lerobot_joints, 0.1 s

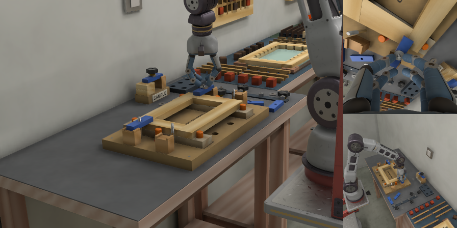R joints 13 14 114 -7 47 -38, 773 -127 69, 6 -11 -99, 86 50 0, 14, tips 19 -16 146, 18 14 145, -18 12 144, -18 -12 144. Torso joints 324. Base. Camera -60 1215 531, 55 -77 -34, -82 -57 -5
{"j1.pos": 12.6, "j2.pos": 13.7, "j3.pos": 114.3, "j4.pos": -7.1, "j5.pos": 47.3, "j6.pos": -38.3, "grip.pos": 11, "thumb_x.pos": 18.5, "thumb_y.pos": -16.0, "thumb_z.pos": 145.6, "index_x.pos": 18.4, "index_y.pos": 13.7, "index_z.pos": 145.2, "middle_x.pos": -18.4, "middle_y.pos": 12.0, "middle_z.pos": 144.3, "ring_x.pos": -18.4, "ring_y.pos": -12.5, "ring_z.pos": 144.3, "t1.pos": 323.9, "forward.pos": 0.0, "left.pos": 0.0, "turn_left.pos": 0.0}

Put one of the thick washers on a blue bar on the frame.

{"j1.pos": 12.6, "j2.pos": 13.6, "j3.pos": 114.3, "j4.pos": -7.1, "j5.pos": 47.4, "j6.pos": -38.3, "grip.pos": 29, "thumb_x.pos": 18.5, "thumb_y.pos": -26.0, "thumb_z.pos": 146.1, "index_x.pos": 18.4, "index_y.pos": 26.5, "index_z.pos": 146.7, "middle_x.pos": -18.4, "middle_y.pos": 25.5, "middle_z.pos": 146.3, "ring_x.pos": -18.4, "ring_y.pos": -25.1, "ring_z.pos": 146.3, "t1.pos": 323.9, "forward.pos": 0.1, "left.pos": 0.0, "turn_left.pos": 0.0}
